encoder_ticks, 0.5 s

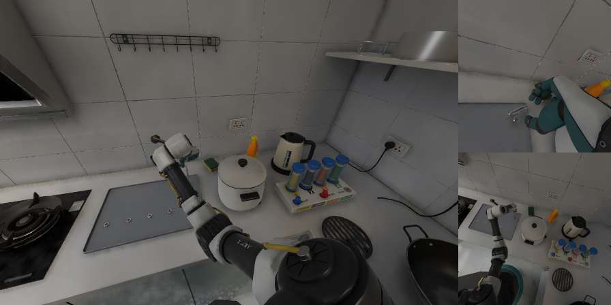R joints 42 6 82 -22 -86 53, 628 -346 986, 24 6 -97, 55 -83 9, 30, tips 15 24 125, 24 70 126, 6 69 126, -10 40 66, -21 39 59. Torso joints 348. Base. Head -45 34. Camera 73 -66 1466, 57 -59 -58, -71 -71 2
2526,2112,2983,1803,1065,2648,30,15,24,125,24,70,126,6,69,126,-10,40,66,-21,39,59,348,0,0,2048,1535,2433

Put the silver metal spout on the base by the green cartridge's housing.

2525,2069,2907,1638,1014,3030,31,15,24,125,24,70,126,6,69,126,-10,41,66,-21,39,59,348,0,0,2048,1536,2434
